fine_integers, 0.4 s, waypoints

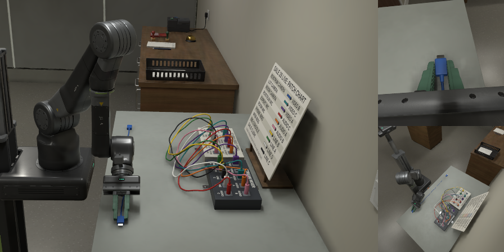R 299 -342 877, 1 -79 -61, -100 -2 0, 20. Base. Camera 369 -1478 1664, 9 91 -39, 100 -8 6
29902,-34162,87739,16904,-16649,8313,1985,0,0,0

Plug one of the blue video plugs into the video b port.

30057,-34165,89065,16916,-16649,8285,0,-14,-10,-5
